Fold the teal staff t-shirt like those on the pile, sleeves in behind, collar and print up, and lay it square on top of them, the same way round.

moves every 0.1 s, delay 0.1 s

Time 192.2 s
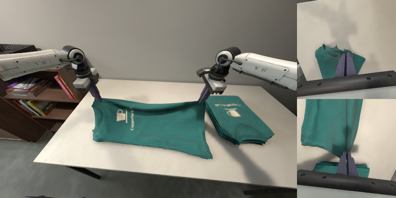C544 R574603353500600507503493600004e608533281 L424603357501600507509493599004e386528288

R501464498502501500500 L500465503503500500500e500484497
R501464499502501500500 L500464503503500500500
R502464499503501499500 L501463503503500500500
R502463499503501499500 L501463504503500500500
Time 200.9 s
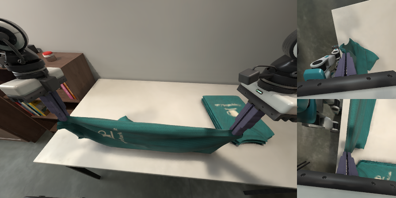C544 R572579293499599487509513599004e628525253 L419579306499599486509514599003e368524261

hold
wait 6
R501502504499500500500 L500502505
R501505509 L501504509
R502507512e497498505 L501505511e505495508
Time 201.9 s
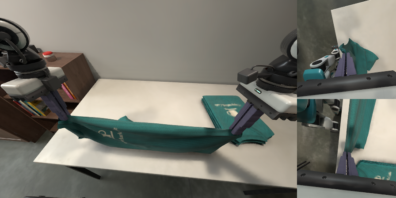C544 R572580294499599486509514599004e628525254 L419580307499599486509514599003e368524262

R502507511 L501505512
R501506511500500500500 L501505512
R501507512 L501507512
R501509513499500500500 L501508514
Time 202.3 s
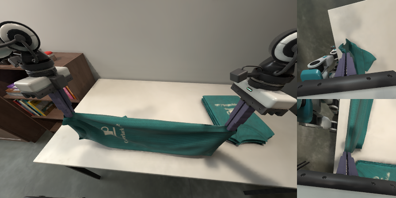C544 R572583299499599486508514599004e627524256 L419582313499599486509514599003e370522266

R501509513 L501508514
R501510513 L501508514
R502511513499500500500 L501509514
R502512514 L501511514
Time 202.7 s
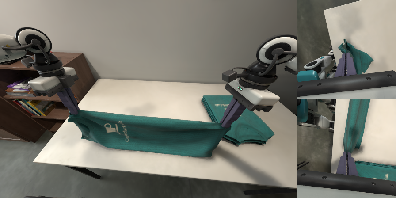C544 R573587305499599484509516598004e625525260 L420586319499599486509514599003e372522270

R501514514 L501512515499500500500
R501515514500500500500 L501512515
R502515514499500500500 L501513515
R502516513 L501513515
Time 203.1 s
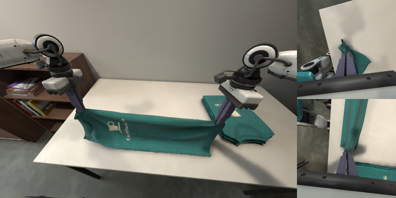C544 R573593311499599483509517598004e623527264 L420591325499599485509515598003e376523275

R501517514499500500500 L501514515
R501516515 L502515516500500500500e510499512
R501516515 L502515516e511500513
R502517514499500500500 L501515516500500500500
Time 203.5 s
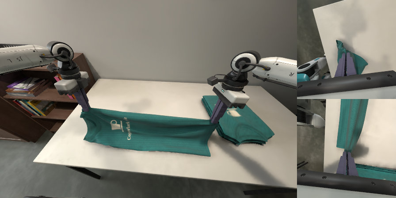C544 R574600317499598481509519598004e620530269 L421598332499599484509516598003e379524280

R502518514 L501516516
R502518515499500500500 L501517517500500501500
R502518515e491504510 L502517517499500501500
R501518515 L502517516
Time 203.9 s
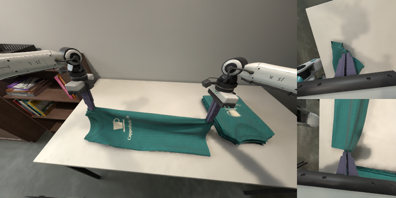C544 R575608324498598479508521597004e616533274 L422605339498599484509516598003e384526286

R501517515499500500500 L501517516
R501516515 L501517516
R502515516 L502517517
R502514517 L501517517
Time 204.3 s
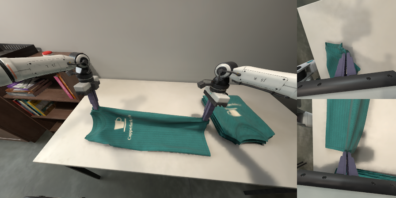C544 R575615331498598478509522597004e611535279 L422612347498598483509517598003e390529291

R502513518501500500500 L501516517501500500500
R502513518502500499500 L501516517502500500500
R502512517 L502516516502500500500
R501512516 L502516515502500500500
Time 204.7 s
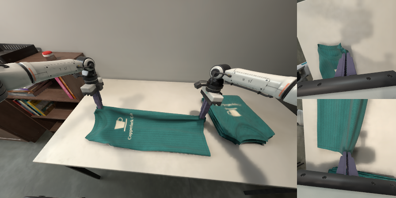C544 R576621338498598479509521597004e606539284 L423619354499599484509516598003e397534296

R501512516502500500500 L501516514
R502511515 L500515512501500500500
R502511512502500500500 L501514511502500500500
R501512510 L501513510
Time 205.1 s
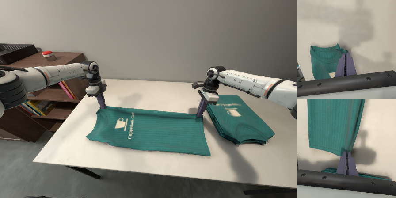C544 R577627345498598481509519598004e600542288 L423626360499599486509514599003e403539300

R501512510502500499500 L501513509
R500512509 L501513509501500500500
R501511508502500500500 L500512508
R501510508 L500511507502500500500
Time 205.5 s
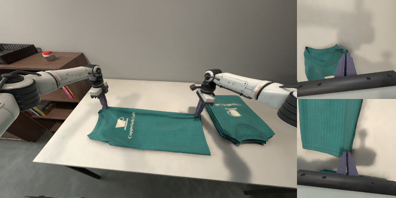C544 R577632349499599483509517598004e596545290 L424632364499599487509513599003e408543302

R501510507501500500500 L501510506
R500510506501500499500 L501510506
R501510505502500499500 L500509505
R501509504 L500509504501500500500
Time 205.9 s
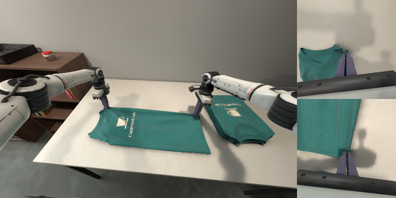C544 R577636352499599485509515598004e592548291 L424636366499599488509512599003e413547303

R501508503501500500500 L500507504
R500504502 L500505502
hold
R500500501 L500500500
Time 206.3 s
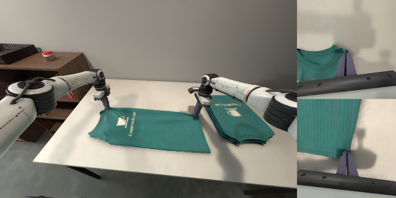C544 R577639353499599486509514599004e591550291 L424639368499599489509511599003e415549304

hold
hold
hold
R501500501 L500500501
R501500503 L500500502
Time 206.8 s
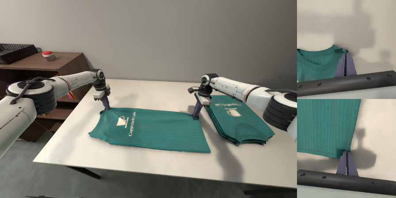C544 R577639353499599486509514599004e590550292 L424639368499599490509510599003e415549304

R500501504 L500500502
R500501504500500500514 L500500503500500500514
R500500504500500500504 L500500503500500500504
R501500504501500500510 L500500502500500500510
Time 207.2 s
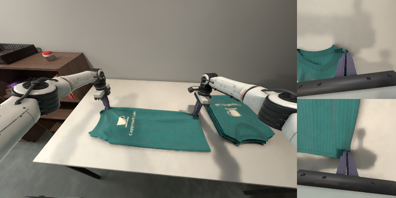C544 R577639355499599486509514599004e588551293 L424639369499599489509511599006e418550304

R500500503 L500500502501500500500
R500500503502500499520 L501500503501500500506
R500499504 L500499503501500500500
R501499504502500500527 L501499503501500500507
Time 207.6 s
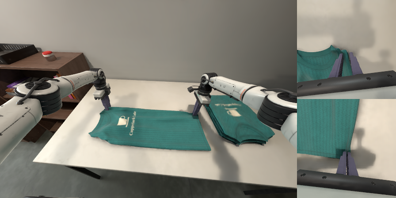C544 R577639356499599488509512599012e587551293 L424639370500600490509510599023e419550304

R500497504 L500497504
R501494504502500500506 L501494504501500500506
R500491503 L501490504502500500500
R501488502501500500500 L500488503
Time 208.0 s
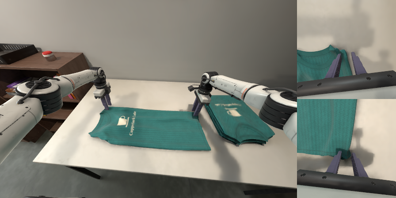C544 R578637358499600491509509599037e588550293 L424637371499600492509508599036e419550305

R500487501501501500500 L500488502501501500500
R499488500501501500504 L501488501501501500505
R498487500501501500500 L501487500501501500500
R498487500501501500500 L502488500
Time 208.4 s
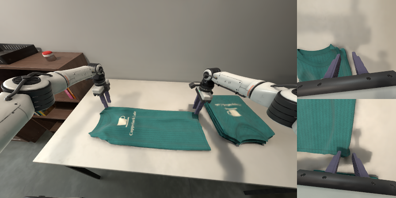C544 R577632359499600493510507599041e591547292 L425631372499600494510506599041e416546304

R498488500501501500500 L502488501500501500500
R498488500501501500504 L502488500500502500503
R498489500501501500500 L502488500
R498490499 L502490500
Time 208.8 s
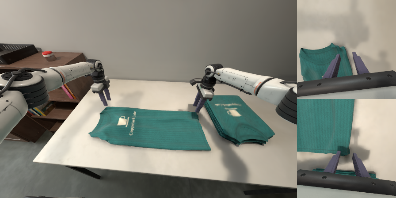C544 R576626359499600494511506599045e594543291 L425626372499600495512505599044e413542304

R499494500 L501495500
R500498500 L500498500
hold
hold
R495500496501504500500 L506500498500497500500
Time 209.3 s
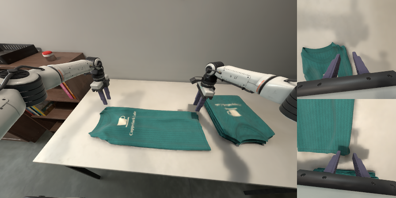C544 R576624358499600495512505599045e595542290 L426624372499600494512506599044e413541304

R489499492501507500500 L512499497500493500500e501495501
R487498489501509500500 L515498496500491501500e503493502
R486499489501509500500 L517498495499491501500
R485500488501510500500 L518500494499490501500
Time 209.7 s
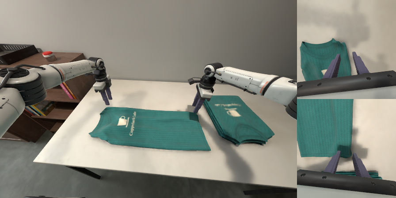C544 R572624355499600496521504598045e598541289 L430624371499600494503506600044e413540304

R483498488501511500500 L519499495499489501503
R482498487502511500500 L519498494499489501500
R482499487502511500503 L521498494499489501500
R481499486501512500500e504493497 L521499494500488501500
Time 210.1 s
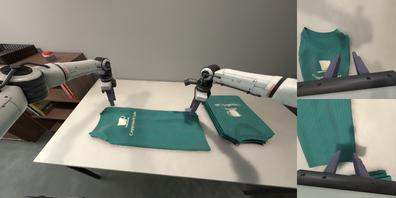C544 R565623350499600499536501593045e601540287 L438623369498600492487507599044e416538305

R480499486501513500500 L522500494499487501500
R479499486501514501500 L522500493499486501500
R478500486502514501504 L524500492499486501500
R477500486502514500500 L524499493499485501500
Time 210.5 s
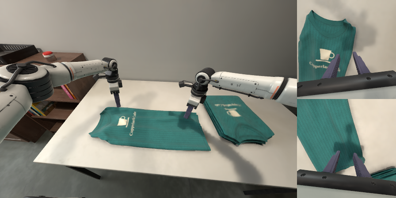C544 R556623344499600501554499584048e603538286 L448623366498600491467508594047e419538306

R477500486502515500500 L523499493499485501500
R476500486502515500500 L524500492499485501503
R476500487502515500500 L525500492499484501500
R476500487501516501500 L525500492499484502500
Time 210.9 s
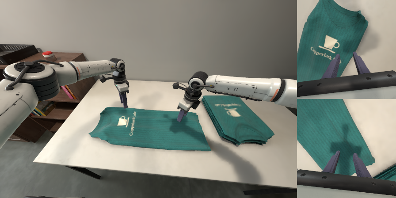C544 R546623338500600505571496570049e602537287 L459623363498599489447508584047e424537307

R475500488501516501500 L524500492499484502500
R473501488502514501500 L525501491499485502500
R471502488502513501503 L526502491499486502500
R469504487502513502500 L528504490499486502500
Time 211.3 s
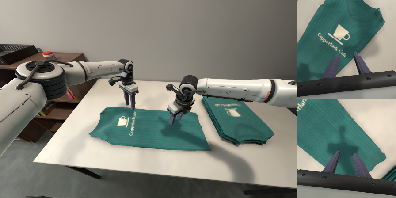C544 R535623332501600508585495552049e597537289 L470623359498599487428508569050e430537308

R468505487502513502500 L529505490499485502500
R468506488502513502500 L528506490500485502500
R468506489502512501500e477501510 L527506490500486502500
R469507489502512501500 L527507490499486502500
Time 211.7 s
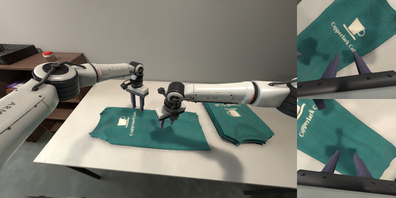C544 R521625327500599511594496533052e589539293 L482625355498599486414506550050e438539308

R471508490502512502500 L525508491499486502500
R474508491502512502500 L523508491500487502500
R476508493502512502500 L520509492500487502500
R480508494502512502500 L516509493499487501500
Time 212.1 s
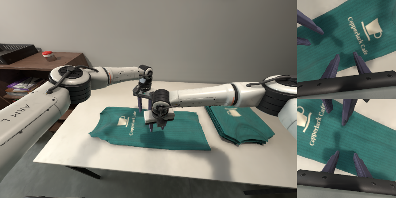C544 R508628322500599514599497515052e578541297 L493628351498599484405503531050e446541307

R484508496502512501500 L513508495499487501500
R489508498502510501500 L510508496500488502500
R493508499502508502500 L507508496500490502500
R496508499501505501500 L504507498500494501500
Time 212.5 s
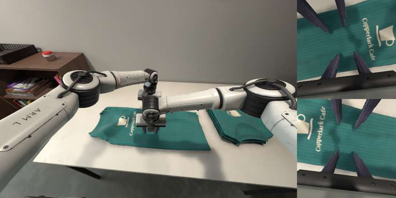C544 R501632320501599517600499498052e572544298 L499632348498598483401500512050e452544306

R497508499 L502507498
R498508501 L501508498
R499508501 L501508498
R499507501 L501508499
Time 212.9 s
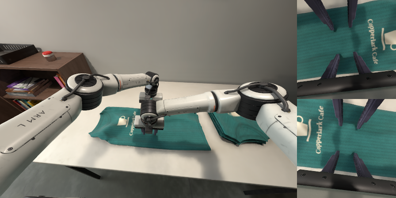C544 R500635320501598517600500493052e570547298 L501635347498598482400500506050e453546306

R499507501 L501507499
R500508501 L501507499
R500507502 L500507499
R499506502 L500507500
